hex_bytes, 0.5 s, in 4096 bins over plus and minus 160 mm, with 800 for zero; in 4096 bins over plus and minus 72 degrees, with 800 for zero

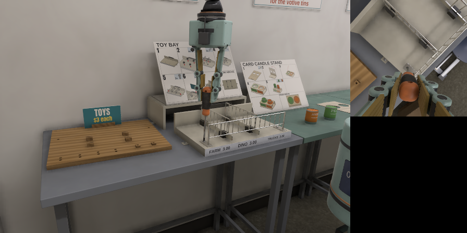R 113 200 863, 0 100 0, 88 0 -48, 31. Base. Camera 411, 0 31 95, 100 0 0

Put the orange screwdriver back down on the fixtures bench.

70E7846BF7A37DD6B1E02800800800
